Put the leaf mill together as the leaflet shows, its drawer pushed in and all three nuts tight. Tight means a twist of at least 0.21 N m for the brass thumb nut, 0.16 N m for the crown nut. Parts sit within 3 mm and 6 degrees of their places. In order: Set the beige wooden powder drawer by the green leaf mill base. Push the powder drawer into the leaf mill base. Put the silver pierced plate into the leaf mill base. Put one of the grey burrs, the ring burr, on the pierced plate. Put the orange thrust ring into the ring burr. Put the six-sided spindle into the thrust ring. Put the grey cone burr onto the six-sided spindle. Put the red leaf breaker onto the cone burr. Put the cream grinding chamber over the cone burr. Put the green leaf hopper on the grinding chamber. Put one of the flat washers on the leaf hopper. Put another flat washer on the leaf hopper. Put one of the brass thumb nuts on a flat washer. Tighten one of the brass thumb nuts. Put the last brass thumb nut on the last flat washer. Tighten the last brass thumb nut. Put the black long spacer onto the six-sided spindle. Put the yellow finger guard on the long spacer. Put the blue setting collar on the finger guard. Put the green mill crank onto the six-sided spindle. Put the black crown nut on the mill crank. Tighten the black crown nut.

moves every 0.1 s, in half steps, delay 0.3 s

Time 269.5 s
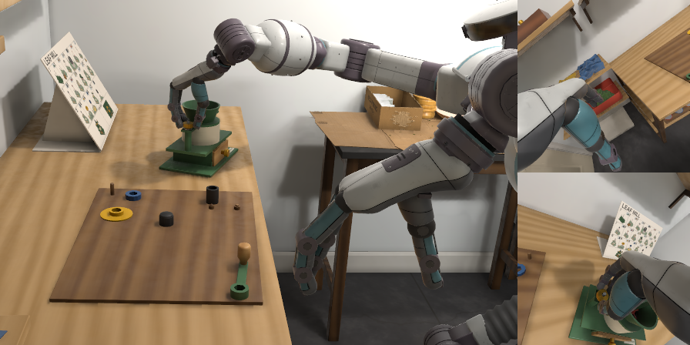C522 R461631663499600499412500547019t516536653i535578655m508575654e576597721 L539594414500600499600500504119t521513652i530370654m506370654e644618398

R499500498t503498501i500503500
Rt502501500m500501500
Rt501502500m500498500
Ri500499500
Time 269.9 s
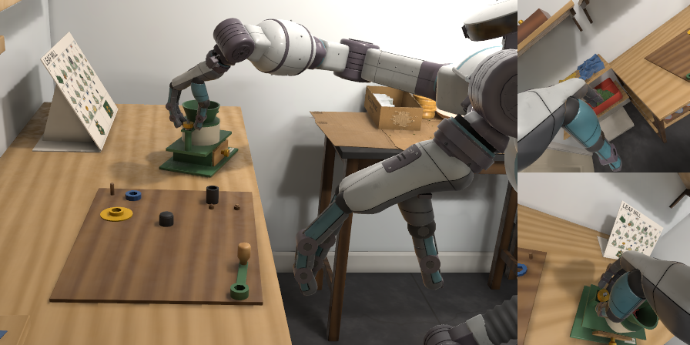C522 R461631663500600499411500547034t519530653i533585654m509584654e576597721 L539594414500600499600500504119t521513652i530370654m506370654e644618398

Rm500499501
hold
hold
R500500500500474500500
